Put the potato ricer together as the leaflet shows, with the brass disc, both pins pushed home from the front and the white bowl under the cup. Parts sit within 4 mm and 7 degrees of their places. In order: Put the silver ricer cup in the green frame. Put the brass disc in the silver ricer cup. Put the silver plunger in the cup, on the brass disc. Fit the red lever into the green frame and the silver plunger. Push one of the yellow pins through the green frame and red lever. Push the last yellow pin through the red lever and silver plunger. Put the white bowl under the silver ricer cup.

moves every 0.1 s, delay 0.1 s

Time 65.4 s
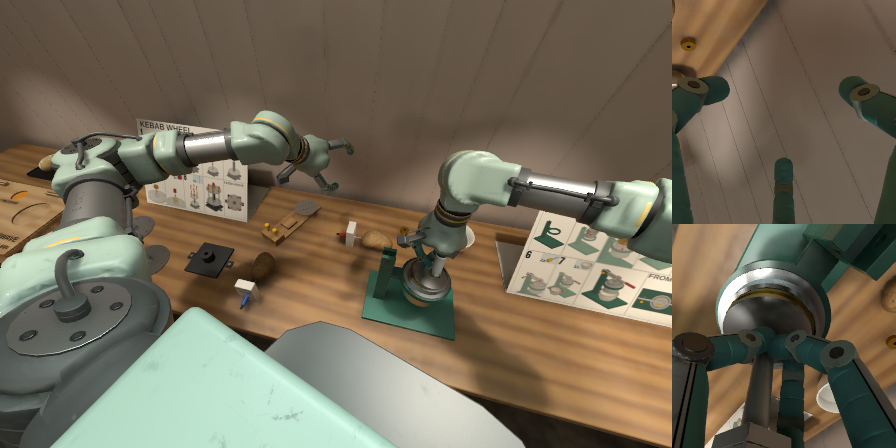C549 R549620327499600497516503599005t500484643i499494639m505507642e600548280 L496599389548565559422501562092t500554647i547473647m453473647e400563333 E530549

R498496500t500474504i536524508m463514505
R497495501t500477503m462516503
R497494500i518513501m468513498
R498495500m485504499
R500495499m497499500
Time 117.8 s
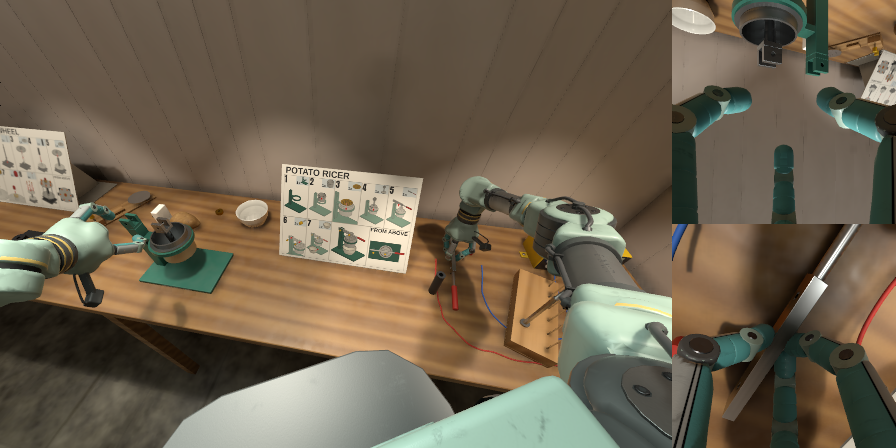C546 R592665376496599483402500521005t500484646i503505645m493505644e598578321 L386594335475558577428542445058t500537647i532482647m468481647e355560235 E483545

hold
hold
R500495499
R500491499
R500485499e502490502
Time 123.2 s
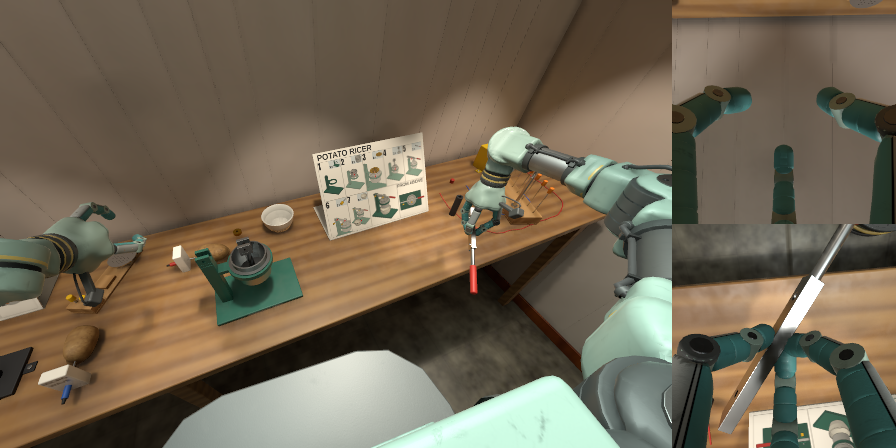C546 R593629372496599484402500521005t500484646i503505645m493505644e613559314 L386594336475558577428542445058t500537647i532482647m468481647e356560236 E483545

B505557467
B505552470
B505548472
R501498499499500500500 B504543475
B503538478
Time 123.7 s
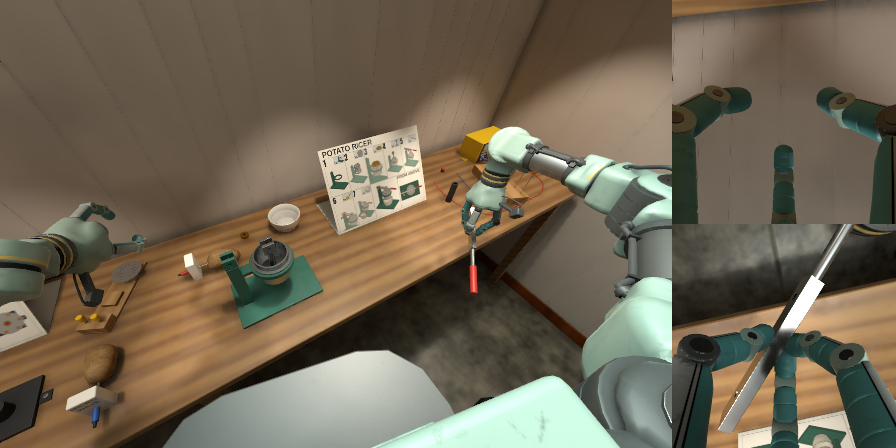C546 R593629372496599484402500521005t500484646i503505645m493505644e613559314 L386594335475558577428542445058t500537647i532482647m468481647e356560236 E483545

B503532481
B503527484
R502499499 B502521488
B501515491
B500509495
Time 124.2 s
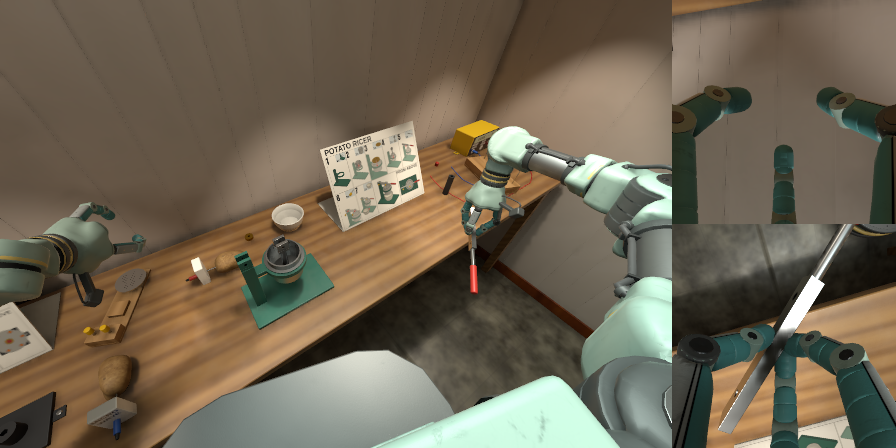C546 R593629372496599483402500521005t500484646i503505645m493505644e613559314 L386594335475558577428542445058t500537647i532482647m468481647e356560235 E483545

hold
hold
hold
hold
hold
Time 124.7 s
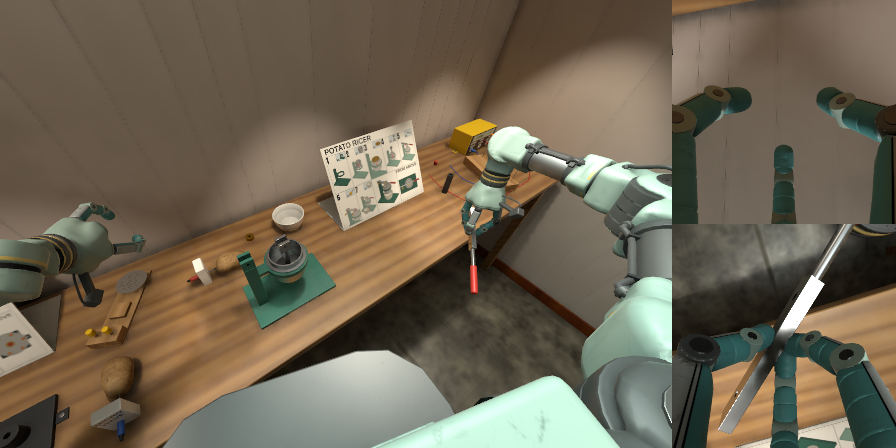C546 R593630372496598483402500521005t500484646i503505645m493505644e612559314 L386594335475558577428542445058t500537647i532482647m468481647e355560235 E483545

hold
hold
hold
hold
R497496502500497500500
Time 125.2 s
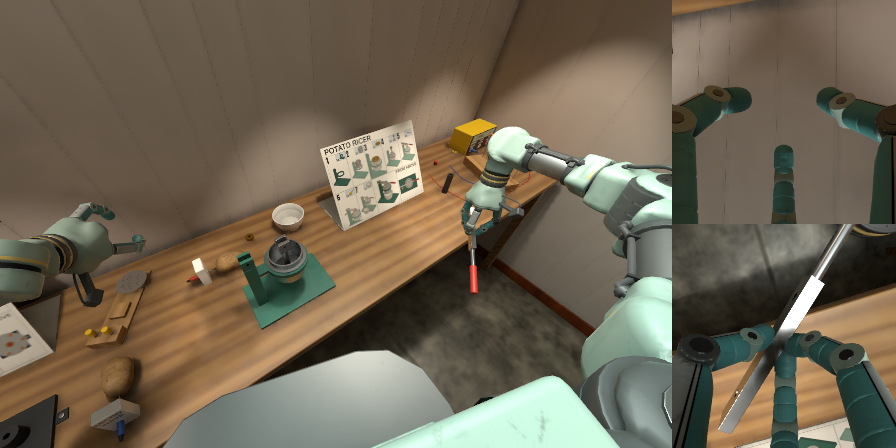C546 R593630372496598483402500521005t500484646i503505645m493505644e612559314 L386594335475558577428542445058t500537647i532482647m468481647e356560235 E483545

R492495506500494500500
R485492513500488500500
R478490517499482500500
R472487518499478499500
R468486516500476499500
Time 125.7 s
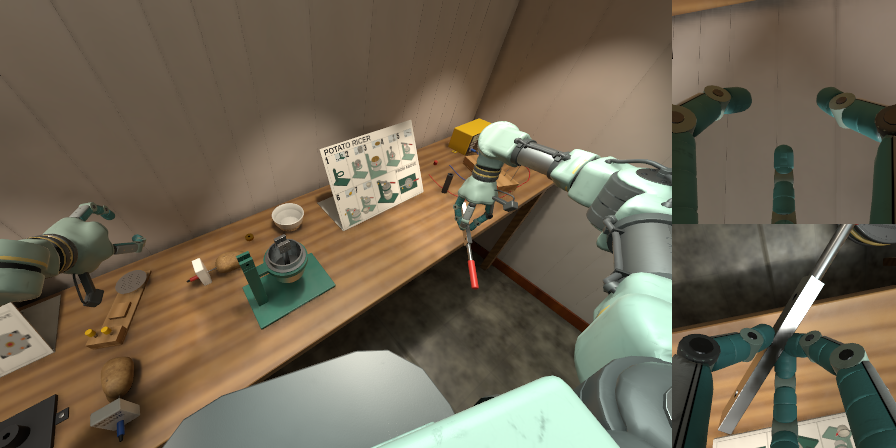C546 R588628376498598482400500507005t500484646i503505645m493505644e608559318 L386594335475558577428542445058t500537647i532482647m468481647e355560235 E483545

R466485512500475499500
R465484509500474499500
R464484505500474499500
R463484503500474499500
R461484501500474500500
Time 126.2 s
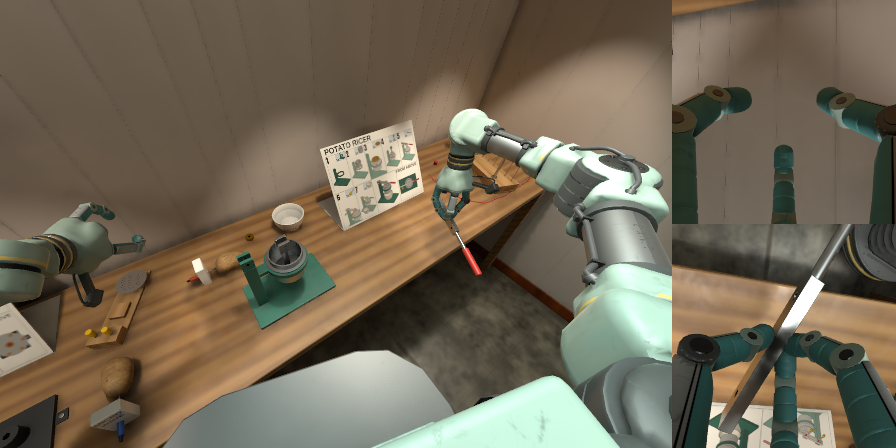C546 R574622381507598483405501468005t500484646i503505645m493505644e597558326 L386594335475558577428542445058t500537647i532482647m468481647e355560235 E483545

R460485500499474500500
R459485498499474499500
R459485497499475499500
R459484496500475499500
R458484495500475499500
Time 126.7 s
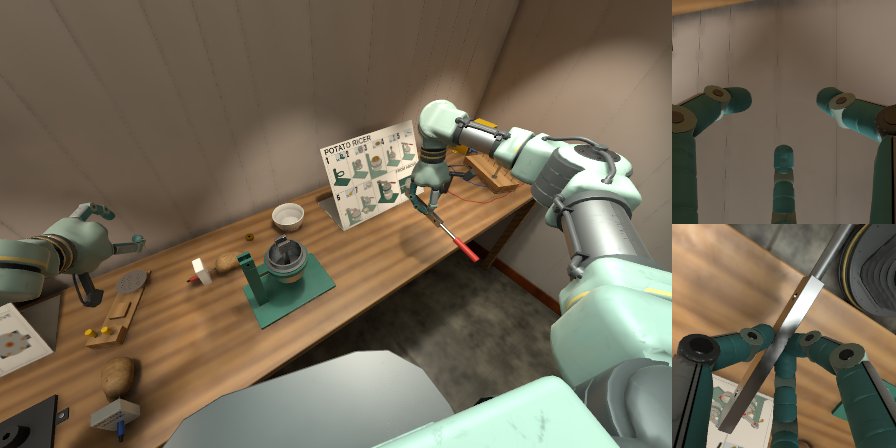C546 R558617381513598486423501437005t500484646i503505645m493505644e590556330 L386594335475558577428542445058t500537647i532482647m468481647e356560235 E483545

R457485493500474499500
R455485492500474499500
R454485491499474500500
R454485491500475500500
R453485489500475499500
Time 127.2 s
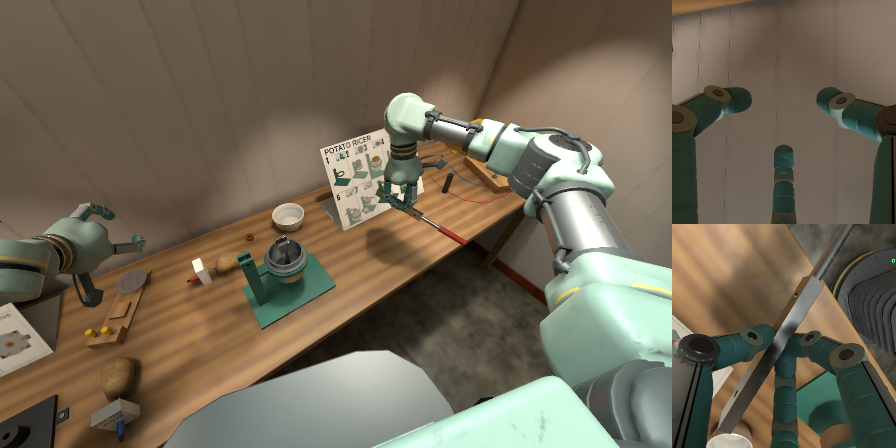C546 R542612379517598491447502415005t500484646i503505645m493505644e583554333 L386594335475558577428542445058t500537647i532482647m468481647e356560235 E483545

R452486488500475499500
R450486486500474499500
R449486485499474499500
R448486484500474499500
R447487483500475499500
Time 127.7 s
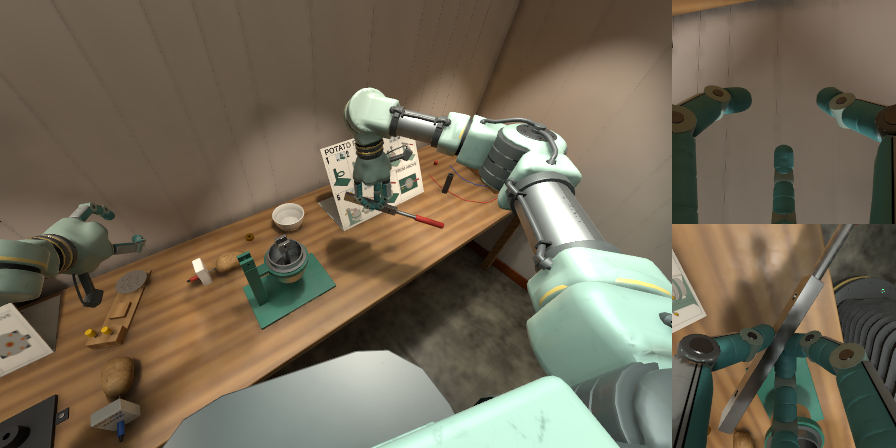C546 R520607374521598499484502401005t500484646i503505645m493505644e568552338 L386594335475558577428542445058t500537647i532482647m468481647e356560235 E483545

R445488481500475499500
R443489479500475499500
R440490476500474499500
R439491474500475499500
R438493471500475499500
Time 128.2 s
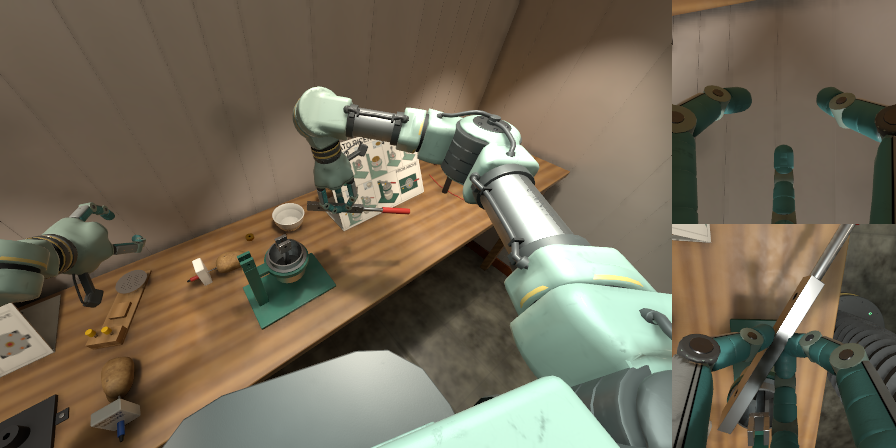C546 R499604367521598505516502401005t500484646i503505645m493505644e555550340 L386594335475558577428542445058t500537647i532482647m468481647e356560235 E483545

R437495469500476499500
R437499466500477499500
R438503464500479499500
R442507462500481499500
R447509462500483499500
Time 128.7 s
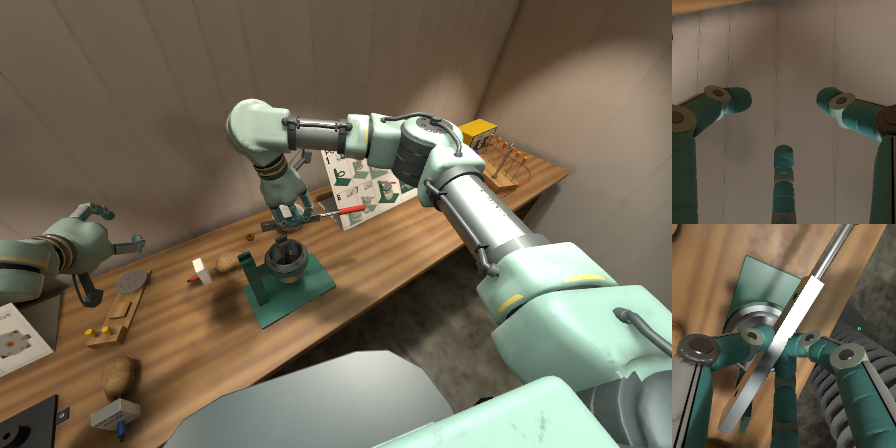C546 R473604355520597512547501412005t500484646i503505645m493505644e534550339 L386594335475558577428542445058t500537647i532482647m468481647e356560235 E483545

R458509468500487499500e459514488
R470507475500491500500
R484504485
hold
hold
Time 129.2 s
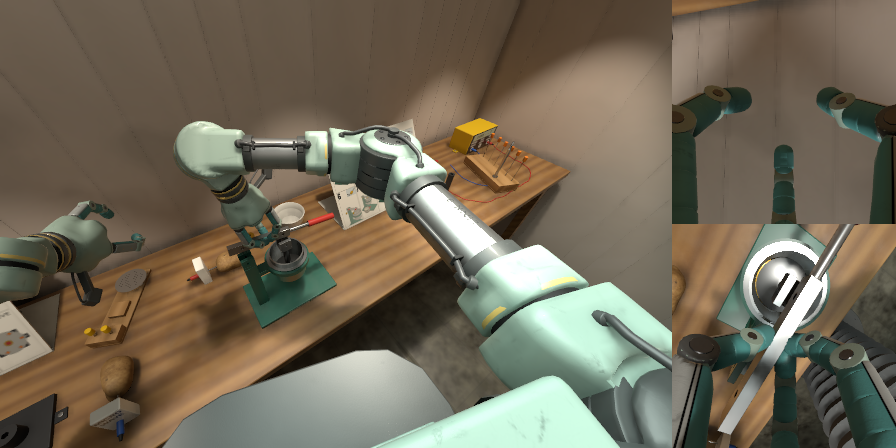C546 R459606345519597514560500420005t500484646i503505645m493505644e519553335 L386593335475558577428542445058t500537647i532482647m468481647e357560235 E483545

hold
hold
hold
R501497499
hold
R503497500
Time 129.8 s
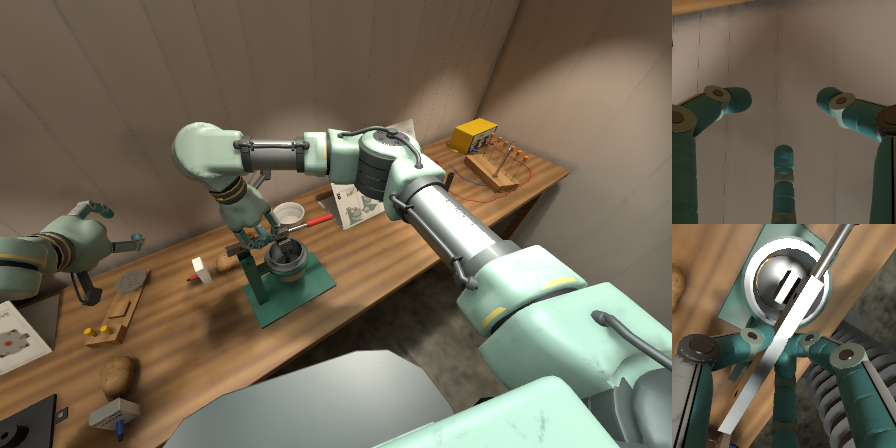C546 R458606344518597514560500420005t500484646i503505645m493505644e518553335 L386593335475558577428542445058t500537647i532482647m468481647e356560235 E483545

hold
hold
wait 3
R502499499500499499500
R501500499
R501502499501499498500
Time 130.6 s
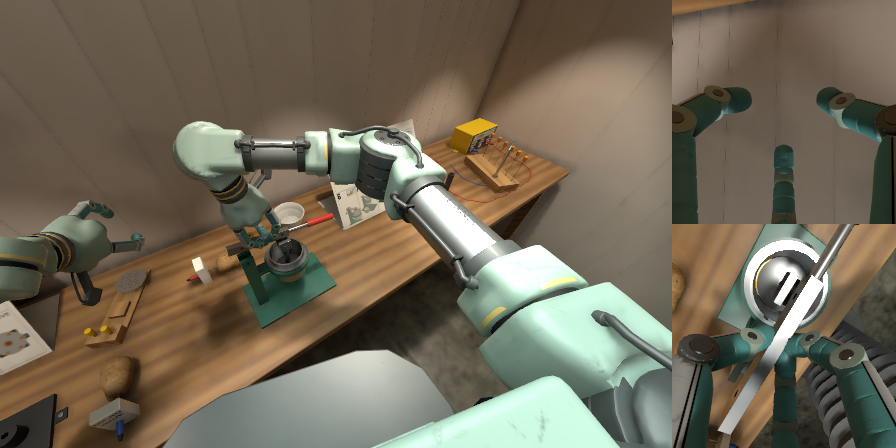C546 R458606345518597514560500420005t500484646i503505645m493505644e518553335 L386593335475558577428542445058t500537647i532482647m468481647e356560235 E483545

R501503499501499499500
R501504499501499499500
R502505498
R502505498
R502504498
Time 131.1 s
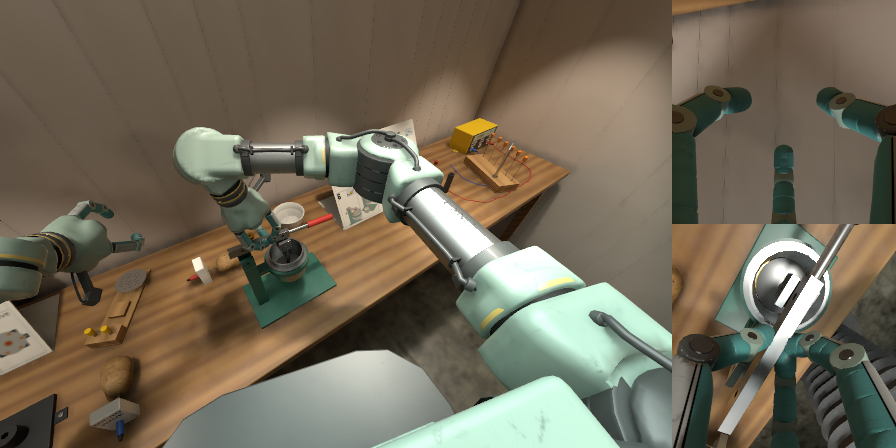C546 R458608345520597515561500421005t500484646i503505645m493505644e518554335 L386593335475558577428542445058t500537647i532482647m468481647e356560235 E483545

hold
hold
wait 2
R502498499500501500500
hold
R501499499
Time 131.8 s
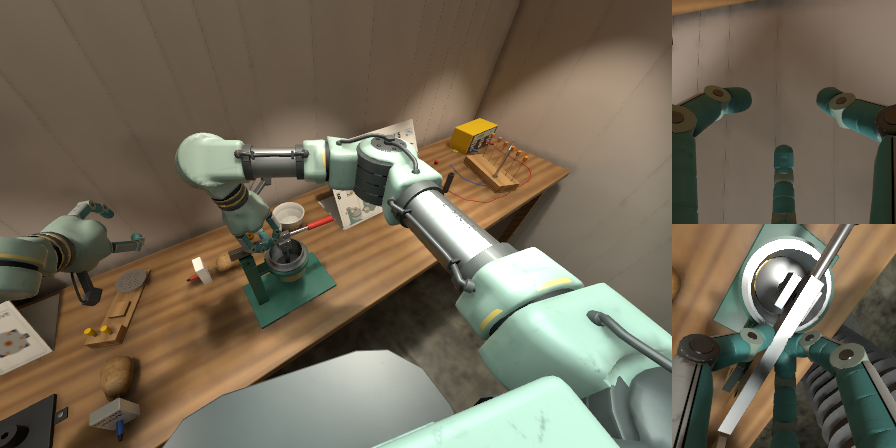C546 R458610344520597515561500421005t500484646i503505645m493505644e518556335 L386593335475558577428542445058t500537647i532482647m468481647e356560235 E483545

R501500499501500499500
R501502499502500498500
R501503499502500497500
R501505498503500496500
R501507498503500496500
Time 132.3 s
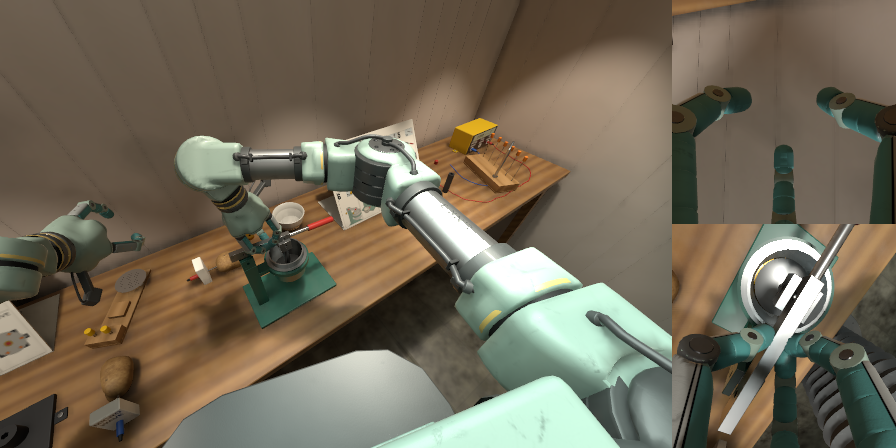C546 R458611344522596516561499420005t500484646i503505645m493505644e516556334 L386593335475558577428542445058t500537647i532482647m468481647e356560235 E483545

R501508498503500495500
R501509498503500496500
R501507498503500496500
R501505499
hold
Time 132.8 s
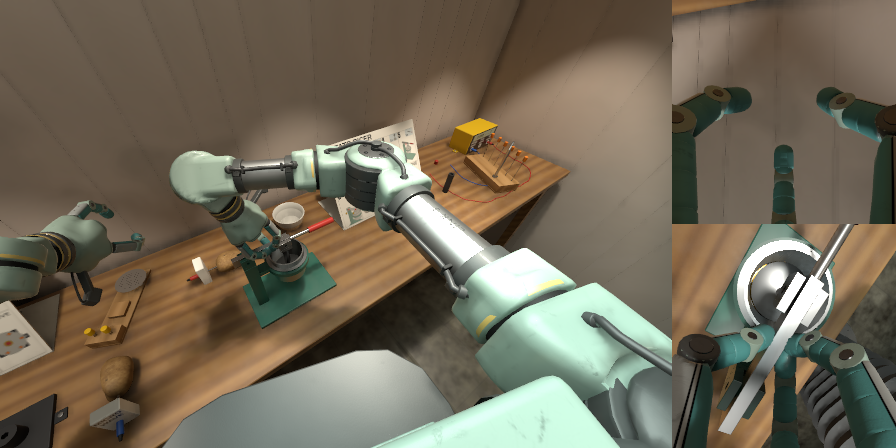C546 R458615344527594519560499420005t500484646i503505645m493505644e513557333 L386593335475558577428542445058t500537647i532482647m468481647e356560235 E483545

hold
hold
R502500499t500493499i506500500m493503503
Rt500491497i510502502
Rt500491497
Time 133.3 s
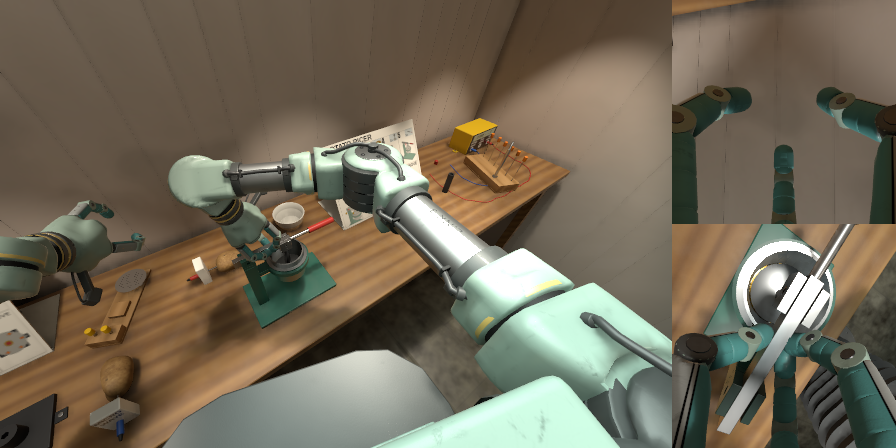C546 R458616344528594520560499420009t500480645i505506645m492506644e513557333 L386593335475558577428542445058t500537647i532482647m468481647e356560236 E483545

R501499499t500488498i512503502
Rt500493502i512503502
Rt500498503i513502502
Ri509501502
Rt500502501i503500501
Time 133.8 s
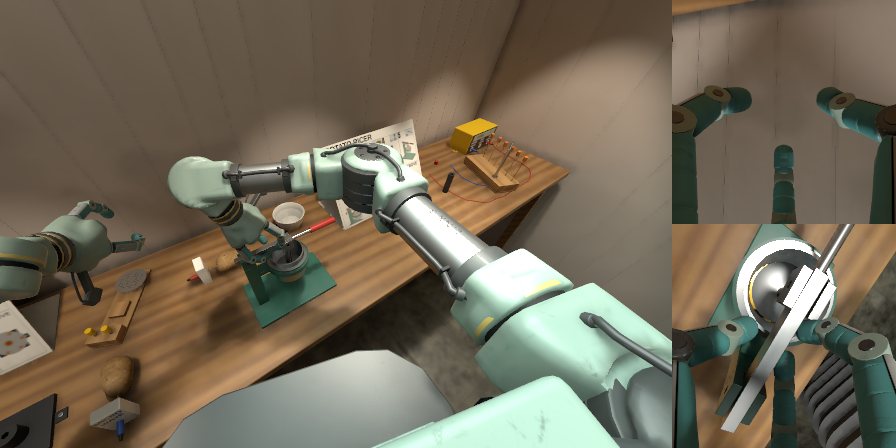C546 R458616344528594520560499420029t500469645i519509647m487508646e513558333 L386593335475558577428542445058t500537647i532482647m468481647e357560236 E483545

Ri495499500
Ri492498500
hold
Ri496498500
Ri496499500
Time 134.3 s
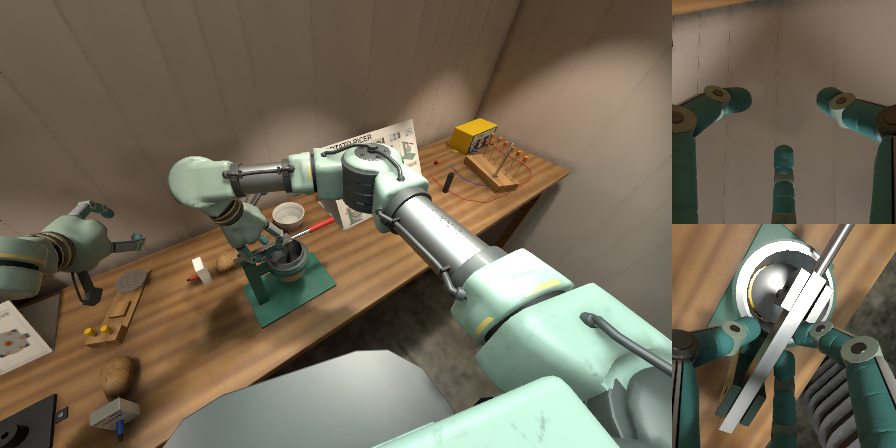C546 R458616344528594520560499420025t500471646i514508648m487508647e513558332 L386593335475558577428542445058t500537647i532482647m468481647e356560236 E483545

Ri496499499
Ri496499499
Ri496499499
Ri497499500
hold
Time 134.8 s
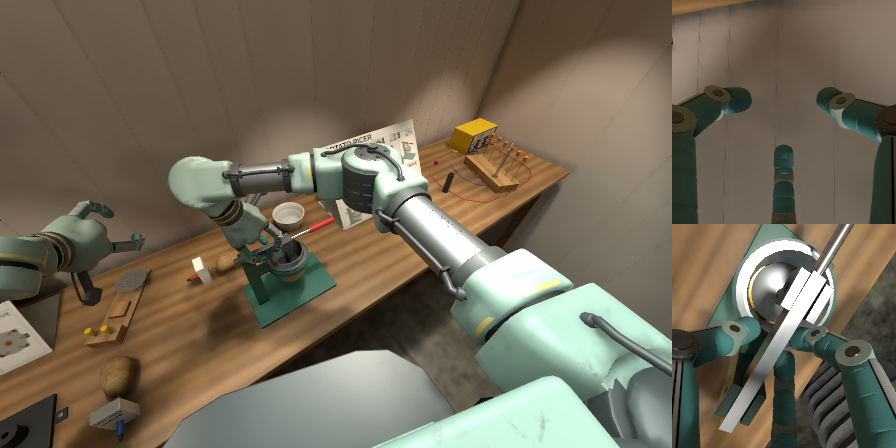C546 R458616344528594520560499420022t500471646i509507647m487508647e513558333 L386593335475558577428542445058t500537647i532482647m468481647e356560235 E483545

hold
Rt500503501i496495499m504497500
Ri496495499
R501499499t500504500m504497500
Rt500505500m505497500
Rt500505500m505497500
Rt500505500m505497500
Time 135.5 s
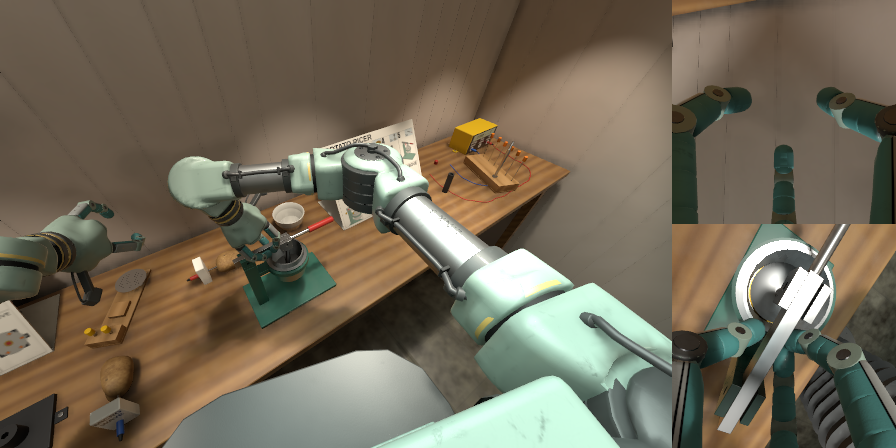C546 R458616344528594520560499420013t500475646i506505648m491505647e512558333 L386593335475558577428542445058t500537647i532482647m468481647e356560236 E483545

Rt500505500m501499499
Rt500501500m503498499
Rt500503499i493495496m507496496
R501499499t500506497i489492493m512493493
Rt500509496i486491491m514492491
R500499498
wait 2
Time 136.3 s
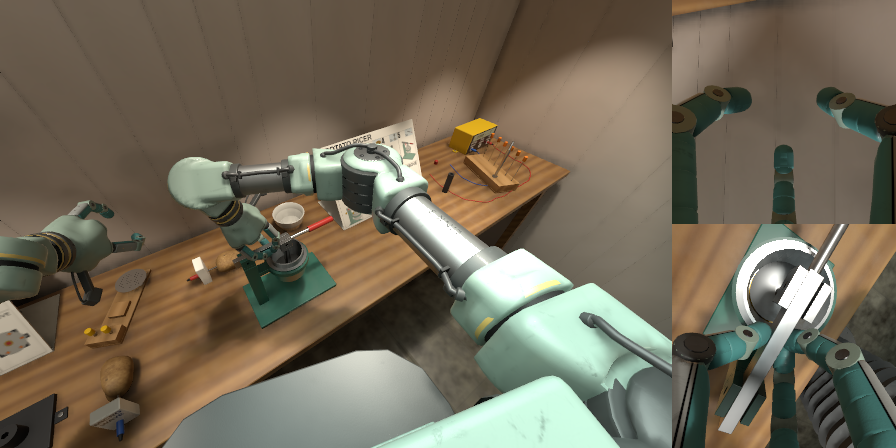C546 R458616344528594520560499420007t500480646i505504648m494504647e512558332 L386593335475558577428542445058t500537647i532482647m468481647e356560236 E483545

hold
hold
Rt500497499i503501500m498502500
hold
Rt500497499i503501500m497501500
Rt500496500i503500500m497501500
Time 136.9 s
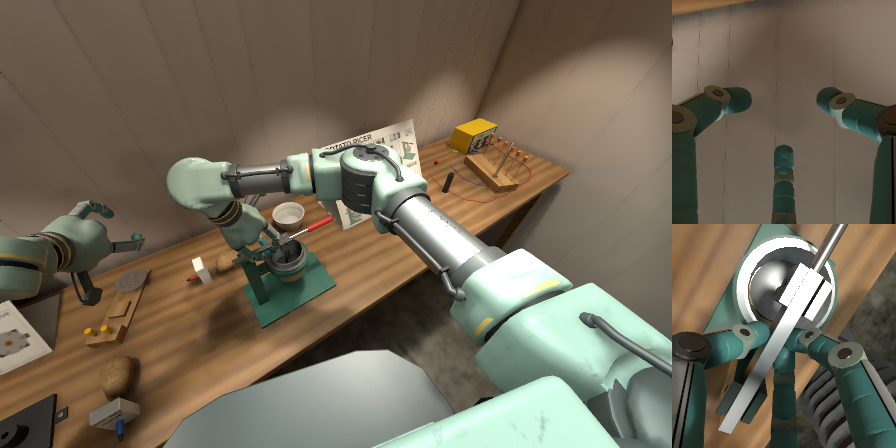C546 R458616344528594520560499420012t500478646i507505648m492505647e512558332 L386593335475558577428542445058t500537647i532482647m468481647e356560235 E483545

Rt500494501i504500500m497501500
Rt500495501i504499500
Ri504499500m498502500
Ri503500500m498502500
Ri503501500m498501500
